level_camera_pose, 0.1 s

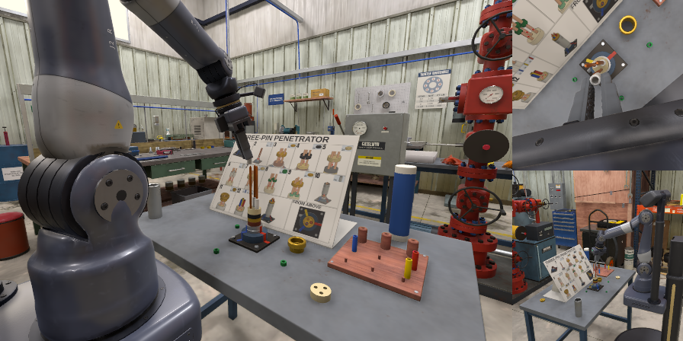R -25 70 622, 32 94 13, 37 0 -93, 12. Base. Camera 319, 0 18 98, 100 1 0
R494517406532594513537500407012 B500500500

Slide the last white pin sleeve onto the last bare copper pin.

R494520407532594513537500407010
